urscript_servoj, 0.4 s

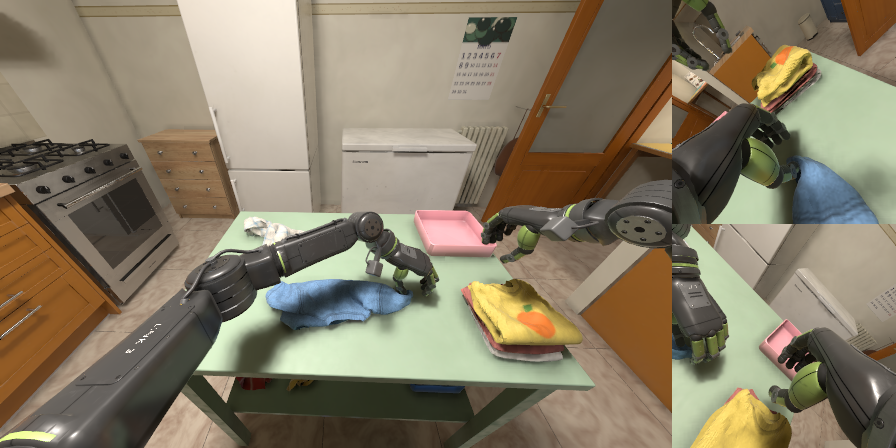R joints 73 81 -55 117 77 -64 24, 477 -336 985, 18 3 -98, 95 23 18, 35, tips 15 22 124, 21 72 125, 4 72 126, -12 72 122, -28 74 110. L joints 75 0 -77 63 101 -57 -43, 476 -187 843, -2 -18 -98, 11 98 -18, 34, tips 15 -22 124, 21 -71 125, 4 -72 125, -12 -72 122, -28 -74 109. Torso joints 322. Base. Camera 110 -1 1307, 81 2 -58, 2 -100 0
servoj([1.2772, 1.4066, -0.9669, 2.0439, 1.3386, -1.1088, 0.4231]) # right
rq_move(163) # right
set_thumb([0.015, 0.022, 0.124]) # right
set_index([0.021, 0.072, 0.125]) # right
set_middle([0.004, 0.072, 0.126]) # right
set_ring([-0.012, 0.072, 0.122]) # right
set_little([-0.028, 0.074, 0.110]) # right
servoj([1.3112, -0.0071, -1.3514, 1.1051, 1.7685, -0.9887, -0.7551]) # left
rq_move(163) # left
set_thumb([0.015, -0.022, 0.124]) # left
set_index([0.021, -0.071, 0.125]) # left
set_middle([0.004, -0.072, 0.125]) # left
set_ring([-0.012, -0.072, 0.122]) # left
set_little([-0.028, -0.074, 0.109]) # left
set_torso([0.322])
set_base([0.000, 0.000, 0.0000])

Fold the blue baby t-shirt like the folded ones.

servoj([1.2770, 1.4018, -0.9691, 2.0451, 1.3332, -1.1149, 0.4265]) # right
servoj([1.4460, 0.0731, -1.4084, 1.2919, 1.6971, -0.9580, -0.4206]) # left
rq_move(164) # left
set_thumb([0.015, -0.021, 0.124]) # left
set_index([0.021, -0.072, 0.125]) # left
set_middle([0.003, -0.072, 0.124]) # left
set_ring([-0.013, -0.071, 0.122]) # left
set_little([-0.028, -0.073, 0.109]) # left
set_torso([0.323])
